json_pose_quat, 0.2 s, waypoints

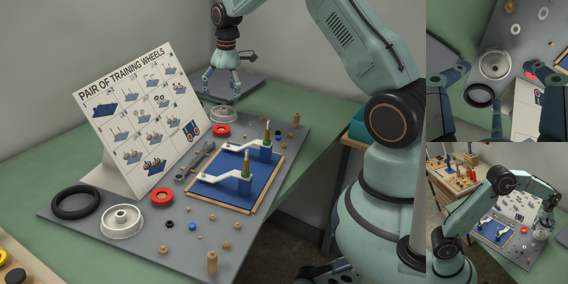R 483 -292 110, 0 0 -100, 6 100 0, 102, tips 0 -59 146, 51 29 147, -50 29 147. Base. Camera 35 789 644, 35 -77 -53, -91 -42 0
{"arm": {"position": [0.483, -0.292, 0.110], "rotation": [0.000, 0.028, 1.000, 0.001], "gripper": 0.102, "thumb": [0.000, -0.059, 0.146], "index": [0.051, 0.029, 0.147], "middle": [-0.050, 0.029, 0.147]}, "base": [0.000, 0.000, 0.000]}

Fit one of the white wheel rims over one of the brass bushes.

{"arm": {"position": [0.488, -0.296, 0.086], "rotation": [0.003, 0.026, 1.000, -0.002], "thumb": [0.000, -0.059, 0.147], "index": [0.051, 0.030, 0.147]}}
